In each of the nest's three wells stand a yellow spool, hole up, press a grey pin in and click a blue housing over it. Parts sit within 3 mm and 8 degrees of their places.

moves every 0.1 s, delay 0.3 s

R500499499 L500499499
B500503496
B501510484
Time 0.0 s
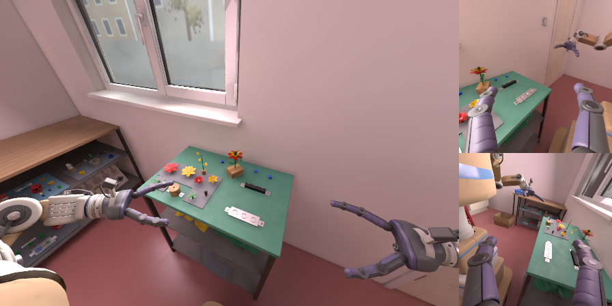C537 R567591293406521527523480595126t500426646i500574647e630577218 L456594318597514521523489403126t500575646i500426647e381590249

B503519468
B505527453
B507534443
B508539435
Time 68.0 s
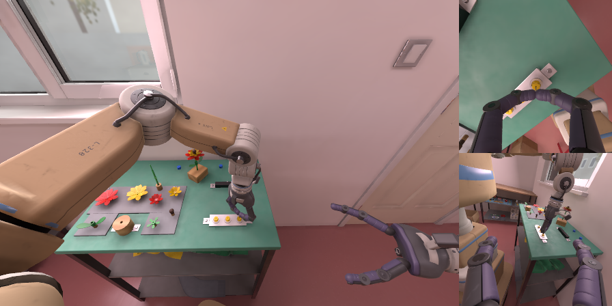C537 R566591291406521527523481595126t500426646i500574647e628580216 L509624325499600499574500433000t500508630i500494630e461531321

hold
hold
hold
hold
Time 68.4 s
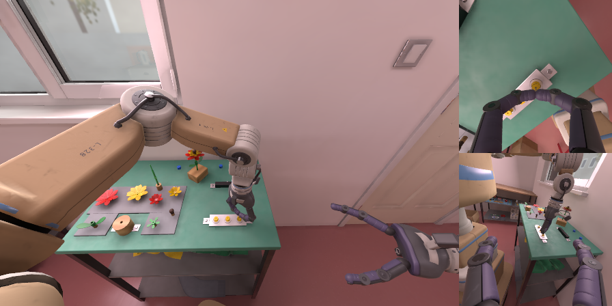C537 R566591291406521527523481595126t500426646i500574647e628580216 L509625325499600499574500433000t500508630i500494630e462531321

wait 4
L498500500
hold
L498500499
L498500498
hold
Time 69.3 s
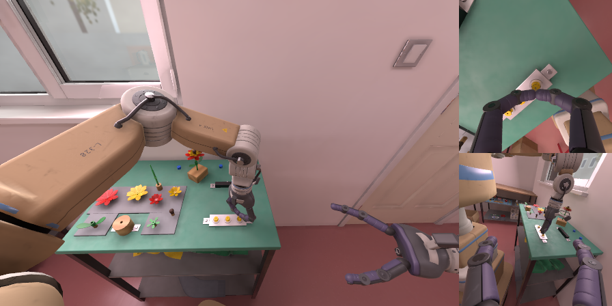C537 R566591291406521527523481595126t500426646i500574647e628580216 L509625325499600499574500433000t500508629i500494630e461531321

L499499498
hold
L500499499
L500500499
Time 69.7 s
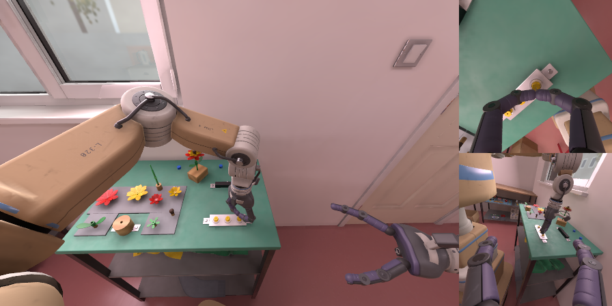C537 R566591291406521527523481595126t500426646i500574647e628580216 L509626325499600499574500433000t500508629i500494630e461532321

L499500500
hold
hold
hold
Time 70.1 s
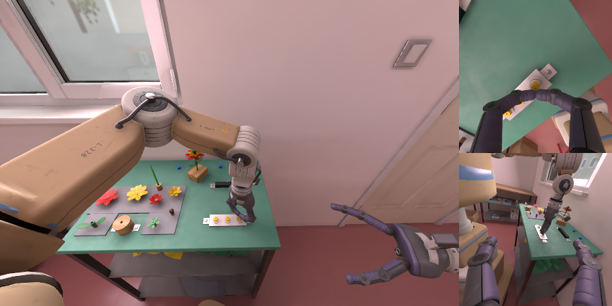C537 R566591291406521527523481595126t500426646i500574647e628580216 L509626325499600499574500433000t500508629i500494630e462532321

L498500499
hold
hold
hold
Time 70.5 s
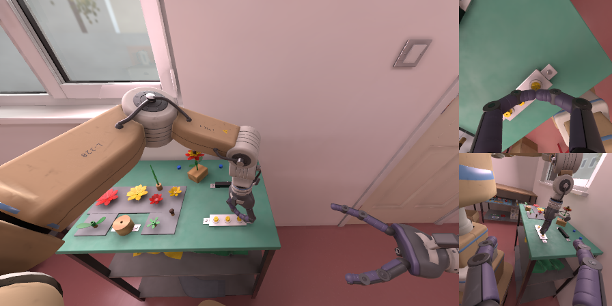C537 R566591291406521527523481595126t500426646i500574647e628580216 L509626325499600499574500433000t500508629i500494630e462532321

Lt500499500i500503499
Lt500500499i500501500
Lt500502500i500498500
Lt500505500i500495500
Lt500508500i500491500
Lt500506500
